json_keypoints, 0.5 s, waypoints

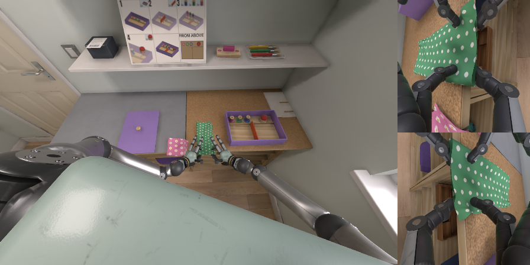R 485 50 8, 36 76 -55, 62 24 74, 21, tips 0 -21 145, 23 103 129, 0 17 146, -23 103 129. L 457 131 6, 77 -30 -56, -63 -23 -74, 19, tips 0 19 145, 23 -100 131, 0 -17 147, -23 -103 129. Base. Head 19 57. Camera 120 23 799, 51 17 -84, 32 -95 0
{"right": {"points": [441.5, -41.0, 73.9, 472.0, 44.9, -6.8, 497.4, 54.8, 23.7], "thumb": [0.0, -21.2, 144.9], "index": [23.0, 102.6, 129.2], "middle": [0.0, 17.4, 146.5], "ring": [-23.0, 102.7, 129.0]}, "left": {"points": [364.8, 167.2, 73.0, 445.1, 126.3, -8.6, 469.4, 135.3, 19.9], "thumb": [0.0, 18.7, 145.3], "index": [23.0, -100.3, 131.3], "middle": [0.0, -17.5, 146.8], "ring": [-23.0, -102.5, 129.3]}, "base": [0.0, 0.0, 0.000], "head": [0.330, 1.001]}

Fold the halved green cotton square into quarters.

{"right": {"points": [436.7, -42.8, 73.8, 472.5, 45.1, -0.5, 487.2, 50.8, 17.1], "thumb": [0.0, -12.1, 144.9], "index": [23.0, 102.7, 129.4], "middle": [0.0, 8.1, 146.5], "ring": [-23.0, 102.1, 129.1]}, "left": {"points": [360.3, 165.9, 73.2, 446.5, 127.1, -1.4, 459.1, 131.8, 13.4], "thumb": [0.0, 7.9, 145.3], "index": [23.0, -103.3, 128.5], "middle": [0.0, -7.1, 146.9], "ring": [-23.0, -102.0, 129.8]}}
